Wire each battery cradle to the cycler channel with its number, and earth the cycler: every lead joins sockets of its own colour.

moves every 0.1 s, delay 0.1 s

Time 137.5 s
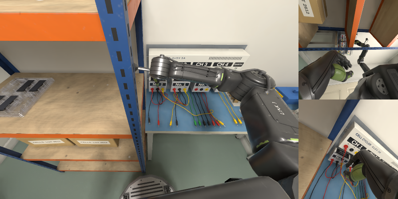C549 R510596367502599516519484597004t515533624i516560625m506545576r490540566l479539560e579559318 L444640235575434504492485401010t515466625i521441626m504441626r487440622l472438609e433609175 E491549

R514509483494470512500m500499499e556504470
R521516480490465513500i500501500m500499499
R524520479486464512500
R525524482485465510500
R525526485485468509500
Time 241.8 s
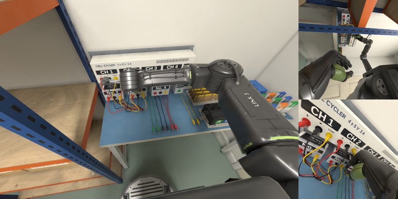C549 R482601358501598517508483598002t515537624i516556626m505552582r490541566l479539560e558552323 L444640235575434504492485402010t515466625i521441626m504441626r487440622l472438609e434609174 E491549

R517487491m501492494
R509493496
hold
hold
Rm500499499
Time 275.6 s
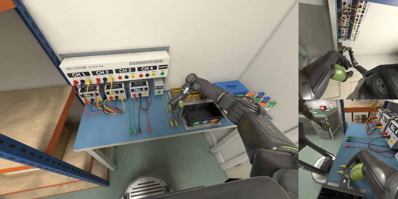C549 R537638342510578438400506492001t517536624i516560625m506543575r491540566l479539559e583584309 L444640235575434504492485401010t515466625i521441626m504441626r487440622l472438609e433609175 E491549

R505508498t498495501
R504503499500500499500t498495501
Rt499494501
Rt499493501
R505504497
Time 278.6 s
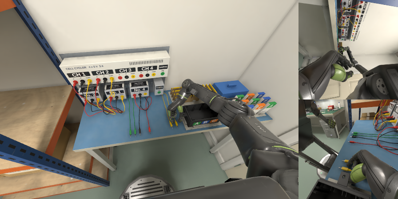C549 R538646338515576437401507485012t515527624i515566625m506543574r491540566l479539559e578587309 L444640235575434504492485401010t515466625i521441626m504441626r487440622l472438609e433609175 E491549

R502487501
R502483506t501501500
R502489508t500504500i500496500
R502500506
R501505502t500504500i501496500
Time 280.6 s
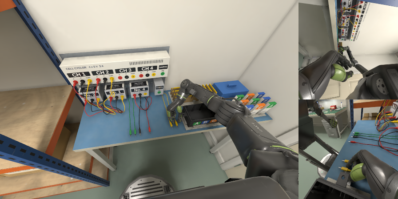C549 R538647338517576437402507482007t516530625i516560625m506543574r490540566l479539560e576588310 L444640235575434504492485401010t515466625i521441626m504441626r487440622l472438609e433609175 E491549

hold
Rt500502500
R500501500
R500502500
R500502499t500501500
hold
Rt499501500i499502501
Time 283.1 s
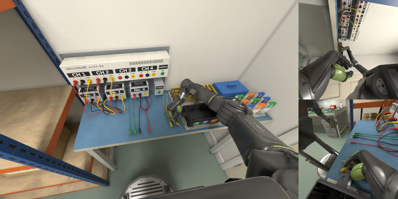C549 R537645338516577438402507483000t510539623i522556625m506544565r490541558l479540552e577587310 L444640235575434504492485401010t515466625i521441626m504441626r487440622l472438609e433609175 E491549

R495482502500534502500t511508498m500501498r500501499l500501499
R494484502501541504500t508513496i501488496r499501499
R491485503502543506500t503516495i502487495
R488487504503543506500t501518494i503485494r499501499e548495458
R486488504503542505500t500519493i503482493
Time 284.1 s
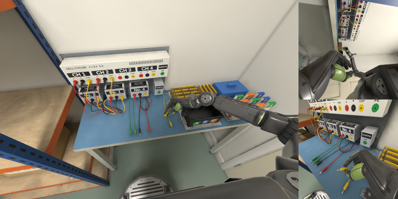C549 R524632344445577468455505589000t514539624i526555625m506545563r489543556l478542551e613579285 L444640236575434504492485401010t515466625i521441626m504441626r487440622l472438609e433609175 E491549

R487496505492524497500t508515494i494482491e496506502
R485497506490527498500t510518493i499480490e490522499
R484497508488531499500t508518493i501482492e484530501
R483497511486535500500t506521492i502482492e478528507
R481497512483537502500t504521492
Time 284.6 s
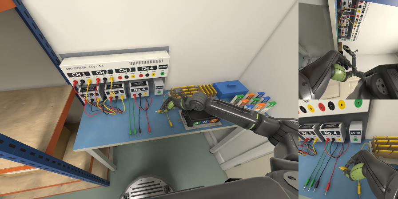C549 R516630348435574483502524597000t518536624i517556625m506545563r489543556l478542551e610584286 L444640236575434504492485401010t515466625i521441626m504441626r487440622l472438609e433609175 E491549

R481498513481538505500t502521492
R481500513481538508500i500481492
R482501512482538510500
R483501512484538513500t504520492i497480491
R483502513486538515500t507519493i494479490e469520505
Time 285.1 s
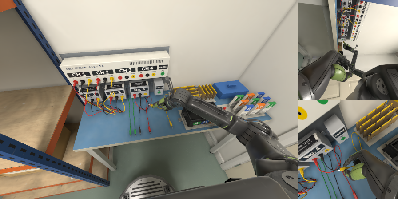C549 R507630354424564506551554567000t515538624i526555625m506545563r489543556l478542551e594597293 L444640235575434504492485401010t515466625i521441626m504441626r487440622l472438609e433609175 E491549

R483502513488538517500e469520502
R483503515492536516500t511518493i498480490e463525496
R483503519495532514500t509520492i501481492e453531489
R486504522497524510500t503514495i502488496e452526489
R490504522499512505500t497516494i502487495e463515495
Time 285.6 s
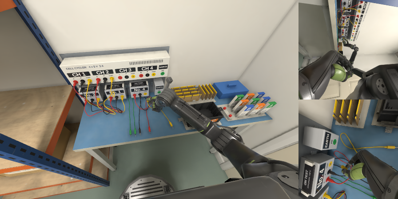C549 R498631364425546547559579516000t523536625i516556625m506545563r489543556l478542551e575610292 L444640235575434504492485401010t515466625i521441626m504441626r487440622l472438609e433609175 E491549

R495503517t495513495i502488495e479506500
R499501508t496511497i502489496e491501501
Rt497508497i501490496
Rt499508498
Ri502491497
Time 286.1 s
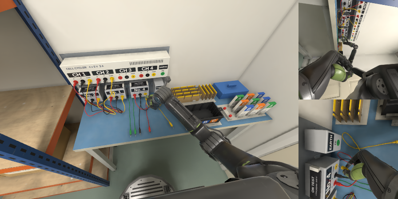C549 R495632371428544554557582509000t518536624i516557625m506545563r489543556l478542551e564614290 L444640235575434504492485401010t515466625i521441626m504441626r487440622l472438609e433609175 E491549

R500499500t500509497i501491497
hold
R500500500502498500500
R500500500504497501500e500506492
R500500499505496501500
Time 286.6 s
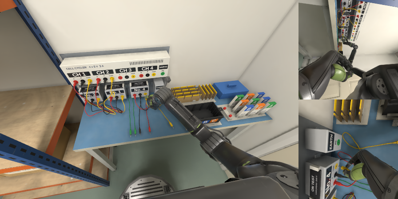C549 R495632371427543554556582511000t518536624i516557625m506545563r489543556l478542551e565614290 L444640235575434504492485401010t515466625i521441626m504441626r487440622l472438609e433609175 E491549

R499500499505496501500e499507490
R500500500504498500500
Rt499509497
hold
hold
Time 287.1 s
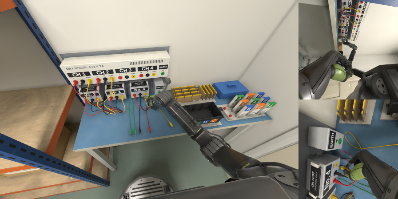C549 R495632370425539553555581519000t517536624i516557625m506545563r489543556l478542551e564617286 L444640235575434504492485401010t515466625i521441626m504441626r487440622l472438609e433609175 E491549

hold
R501500501
R502501502
R503502504
R502501504
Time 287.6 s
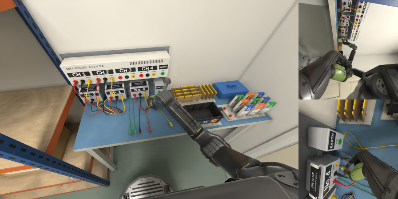C549 R495633371425539553555581519000t516536624i516557625m506545563r489543556l478542551e564617286 L444640235575434504492485401010t515466625i521441626m504441626r487440622l472438609e433609175 E491549

R500500504
R499499504
R500499505
R500500506
R500500505
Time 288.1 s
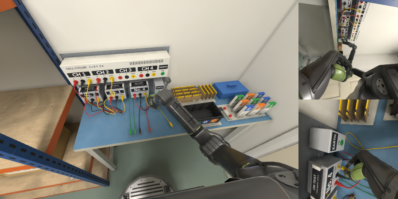C549 R495633373425539553555581519000t516536624i516557625m506545563r489543556l478542551e564616287 L444640235575434504492485401010t515466625i521441626m504441626r487440622l472438609e433609175 E491549

R500499504
Rt501511497i502489496
Rt501513496i502487495
R499499502t502515495i503485494
Rt503519493i504480492
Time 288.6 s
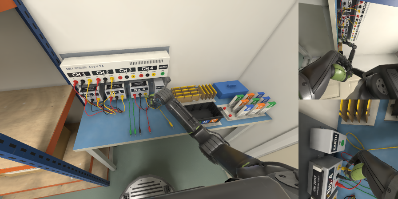C548 R495633374425539553555581518000t514536624i516557625m506545563r489543556l478542551e563616288 L444640236575434504492485401010t515466625i521441626m504441626r487440622l472438609e433609175 E491549

R499497503497502500500t504527488i505474487
R498495505493505499500i502473486
R496494507491506499500t506526489i499473486
R495496507491507499500t509525489
R494496509491507499500t511526489i504474487
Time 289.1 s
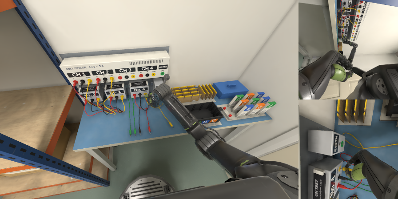C548 R495633376429546554557582506000t510538623i517557625m506545563r489543556l478542551e559614292 L444640236575434504492485401010t515466625i521441626m504441626r487440622l472438609e433609175 E491549

R494496511492507499500
R494497512493506499500t514526489
R494499511493505499500
R495498511t509526488
R496498510
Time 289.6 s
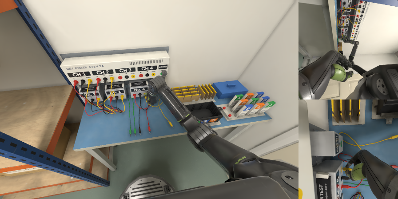C548 R494632378436556553559580488000t509539623i516557625m506545563r489543556l478542551e551610298 L444640236575434504492485401010t515466625i521441626m504441626r487440622l472438609e433609176 E491549

R498497510
R498497509
R498497508
R496497507
R495498507
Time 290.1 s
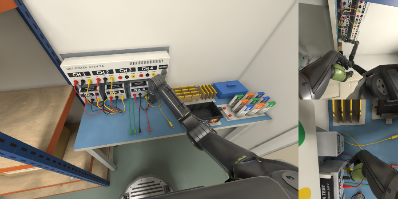C548 R494632379436556553559580487000t505541622i516558625m506545563r489543556l478542551e551609299 L444640236575434504492485401010t515466625i521441626m504441626r487440622l472438609e433609176 E491549

R494499507t512522491
hold
hold
R497499504t506512497i502485495
R500499501t501500500i500499500
R500500500t500498500i500502500
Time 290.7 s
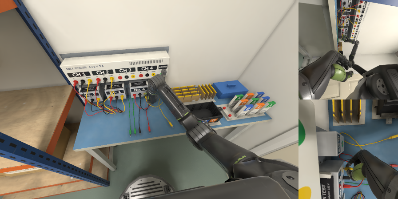C548 R493632379436556553559580487000t505541622i516559625m506545563r489543556l478542551e550609299 L444640236575434504492485401010t515466625i521441626m504441626r487440622l472438609e433609176 E491549

R499500499
R500499498
R502498496
R507494491
R512489487500498499500e514502497
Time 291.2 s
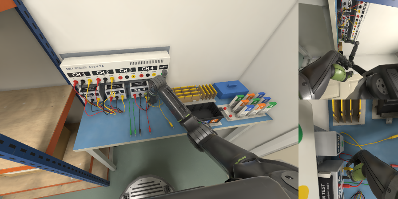C549 R494631377436555553559580488000t505539622i516561626m506545563r489543556l478542551e552610297 L444640235575434504492485401010t515466625i521441626m504441626r487440622l472438609e433609175 E491549

R513488484499488493500e519497503
R511491483498475487500t504497501i500499500m500500502r500498502l500499501e519490509
R506494485498466483500t506496502m500499507r500498506l501498505e517485514
R502496488499462480500t507495502m500500506r500500505l500499504
R498499488501460478500t506497502m500500503r500500503l500499503
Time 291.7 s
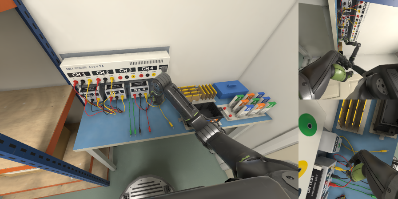C549 R499627368432567532572569508000t509537623i516561626m506544565r490541558l478541553e560607300 L444640235575434504492485401010t515466625i521441626m504441626r487440622l472438609e433609175 E491549

R495501488503461477500m500498504r500500502l501498503
R493503488507463475500m500498504
R491504489511464474500m500499504r500500502l501499503
R489505490515467473500r500500502e500488509
R489507490518469474500m500501502r500500502e500489508
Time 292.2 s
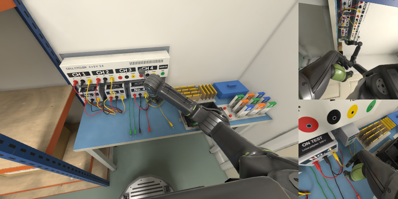C549 R497629361460591499569531565002t514534625i516560626m507542572r490541563l479538558e562599306 L444640235575434504492485401010t515466625i521441626m504441626r487440622l472438609e433609175 E491549

R489509492517467477500t501499500r500500502l500501501
R489511495513465479500
R490513501509467482500
R492514506505472487500t500502500i500498500
R495516509502484493500t500507498i500494498
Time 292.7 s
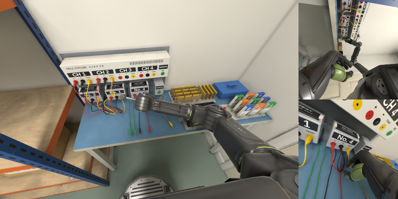C549 R492635358497599514521487597004t515533625i516560626m507543574r490541565l478539559e564594310 L444640235575434504492485401010t515466625i521441626m504441626r487440622l472438609e433609175 E491549

R498517510501494498500t500504500i500497500e498500500
R499515510t500507498i501494498m500500499e496501500
R499510511t500500501i500500501m500501500e496500501
R500506512t501505498i501495498m500501500
R500503513t500497501i500503501m499501502
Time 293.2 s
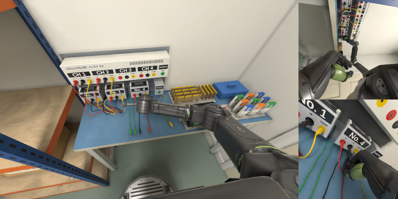C548 R490642364501599516505484599000t515540624i516554624m507543572r490541565l478539559e563594310 L444640236575434504492485401010t515466625i521441626m504441626r487440622l472438609e433609175 E491549

R501501515t500498501i500502501m499501502
R501502516i499503501m499503505
R501502517m499505507
R501503518m499507509
R504501518m498508510
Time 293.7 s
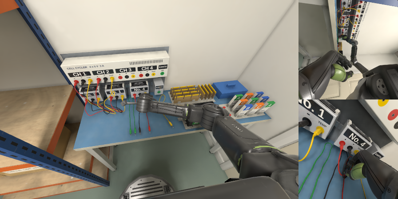C548 R490643368501598518506482598000t515537625i516556625m507538567r490541565l478539559e561594312 L444640237575434504492485401010t515466625i521441626m504441626r487440622l472438609e433609177 E491549

R506499519m498509511
R505497519m498510512
R503494518m499511513
R500494518m499512514
R497495517m499513514
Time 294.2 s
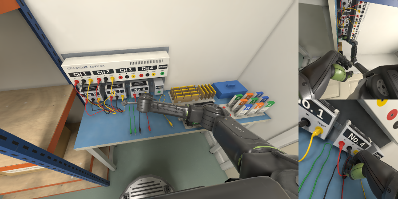C548 R490642369501598519506481598000t515537625i516556625m506538567r490541565l478539559e562594313 L444640238575434504492485401010t515466625i521441626m504441626r487440622l472438609e433609178 E491549

R496500515m499513514
R496502516
R499503517m498514514
R502504517m497514514
R499502504499500500500
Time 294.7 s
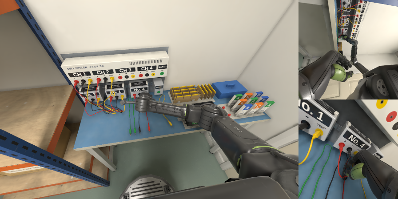C548 R489642370500598520507480598000t515537625i516557625m509540569r490541565l478539559e560594313 L444640238575434504492485401010t515466625i521441626m504441626r487440622l472438609e432609178 E491549

R499502505499500500500
hold
R502499511
hold
hold
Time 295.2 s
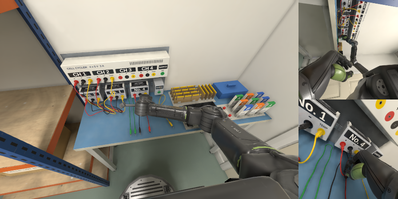C548 R489643367500597523509477597000t515537625i516557625m508545576r490541565l478539559e560596311 L444640237575434504492485401010t515466625i521441626m504441626r487440622l472438609e433609177 E491549

R503499509m497508507
R504498504
R509494499495498499500
R514488493494497499500m499508506
R521482491493497499500m500506504
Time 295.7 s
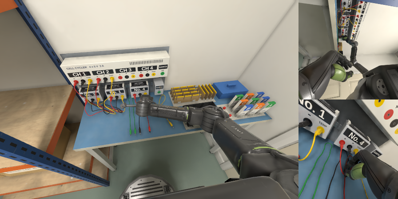C548 R490643365500598522508478597000t515538625i516557625m505547578r490541565l478539559e563595310 L444640236575434504492485401010t515466625i521441626m504441626r487440622l472438609e433609176 E491549

R525479492493498499500e526486503
R522482494494499499500m500496497e521487502
R517488496t498498500m501492494e515492500
R509493498m500492493e508496500
Rm501495496
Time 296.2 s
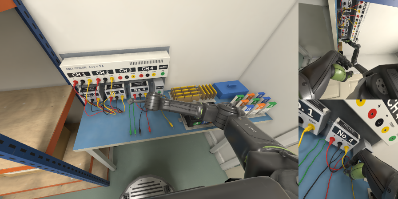C549 R501634360502599513505487599000t515538625i516556625m505549580r490541565l478539559e574590309 L444640235575434504492485401010t515466625i521441626m504441626r487440622l472438609e433609175 E491549

Rm501498498
Rt500501500m501499499
Rt500499500i500501500m500499499
R501498498500497502500t500494500i499506500
R502497494500493504500
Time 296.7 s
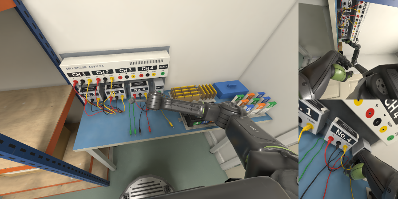C549 R502634359501599512504488599000t515537625i516557625m506544575r490541565l478539559e575590309 L444640235575434504492485401010t515466625i521441626m504441626r487440622l472438609e433609175 E491549

R503497489498484507500
R503496484494473510500
R503496481490466512500
R502495479486464511500
R499494480484464509500
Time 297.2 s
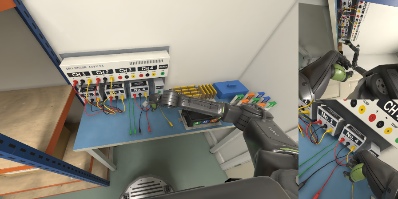C549 R502632351483599498464495593007t515531625i515562625m506544575r490541565l478539559e590586304 L444640235575434504492485401010t515466625i521441626m504441626r487440622l472438609e433609175 E491549

R497495481483466507500
R496497482483465507500
R495500481484463507500
R493503481485462508500
R493507482485462509500
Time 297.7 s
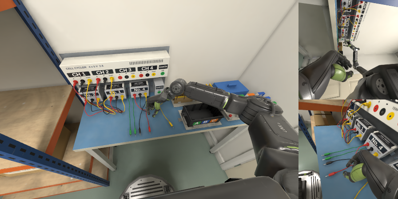C549 R501631341485591463418509557007t515531625i515562625m506544575r490541565l478539559e593579306 L444640235575434504492485401010t515466625i521441626m504441626r487440622l472438609e433609175 E491549

R493512485485462507500
R493517488486463504500
R494518491489470501500
R497518495494483499500
R500515498498493499500
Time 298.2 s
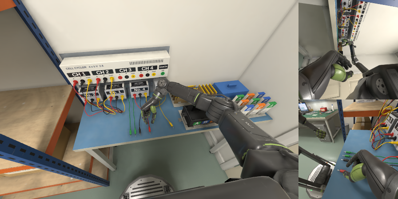C549 R498638332512577437401506490007t515531625i515562625m506544575r490541565l478539559e568586313 L444640235575434504492485401010t515466625i521441626m504441626r487440622l472438609e433609174 E491549

R502508499
hold
hold
hold
R501503495
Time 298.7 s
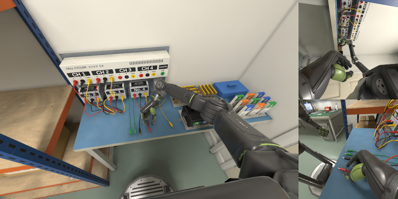C549 R498641332514576437401507486007t515531625i515562625m506544575r490541565l478539559e563587313 L444640235575434504492485401010t515466625i521441626m504441626r487440622l472438609e433609175 E491549

R501506490
R502509492
R501511496
R500510499
R500508500
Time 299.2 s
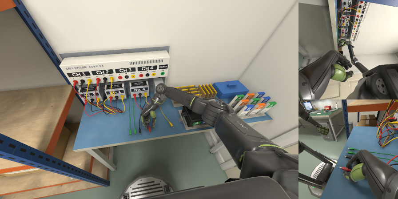C549 R498646329514576437401507487007t515531625i515562625m506544575r490541565l478539559e564590312 L444640235575434504492485401010t515466625i521441626m504441626r487440622l472438609e433609175 E491549

hold
R501502500
hold
Ri499502501
Ri499503501
R502501500
R502500500t500506500i500497501
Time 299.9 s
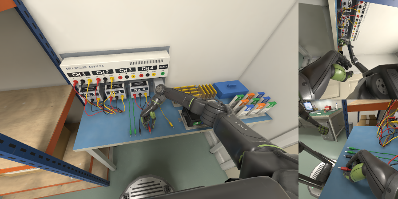C549 R498647329514576437401507487006t515531625i516560625m506544575r490541565l478539559e563590312 L444640235575434504492485401010t515466625i521441626m504441626r487440622l472438609e433609175 E491549

hold
Rt500506500i500494500
Ri501492499
Rt501507498i502490497m500500499
Rt502515494i503484493m500500497r500500497l501500498
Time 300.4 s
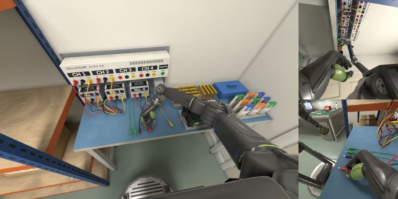C549 R498647329514577437401507487001t515535625i516558627m506544575r490541565l478539559e563590312 L444640235575434504492485401010t515466625i521441626m504441626r487440622l472438609e433609175 E491549

Rt502522491i503479490
Rt502518493i503483493m500500497r500500497l501500497
Rt501511496i498489496m500500497r500500497
Rt504509497m500500497l501500497
Rt506511497i497487495m500500497r500500497
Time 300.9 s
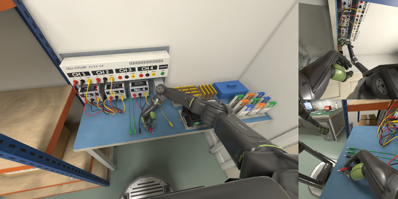C549 R498647329514576437401507487000t513538624i521556626m506544571r490541562l479539556e563590312 L444640235575434504492485401010t515466625i521441626m504441626r487440622l472438609e433609175 E491549

Rt506514495i500485494m501500497l500500498
Rt504509497i500490496m501500497r500501497l500500498
Rt503512496i501489496m500500497l500501498
Rt502515495i502487495m500500497r500501498
R500494501t502517494i503485494r500501498l500501499e502494503
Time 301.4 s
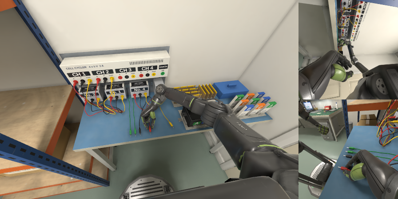C549 R498647329514576437401507487000t517536624i516557626m507544566r490541558l479540553e563590312 L444640235575434504492485401010t515466625i521441626m504441626r487440622l472438609e433609175 E491549

R500485501t501519493i503483493m500501498l500501499
R501477503500511500500t501515495i502486495m500501498r500501499
R502475504500526501500t500509497i501491497r500501499l500501499
R504474505500537503500t501511497i502489497
R504473505501540505500t501513496i502487496e561495475
